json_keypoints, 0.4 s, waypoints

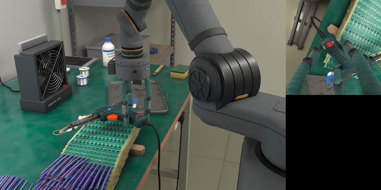R 484 -301 96, -1 1 -100, 31 95 0, 59. Base. Camera 158 527 555, 31 -86 -40, -94 -33 -1
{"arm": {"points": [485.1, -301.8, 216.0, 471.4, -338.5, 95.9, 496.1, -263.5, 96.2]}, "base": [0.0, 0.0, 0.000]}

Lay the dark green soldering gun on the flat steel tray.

{"arm": {"points": [542.1, -301.4, 219.2, 547.0, -335.5, 99.0, 536.5, -266.1, 99.4]}}
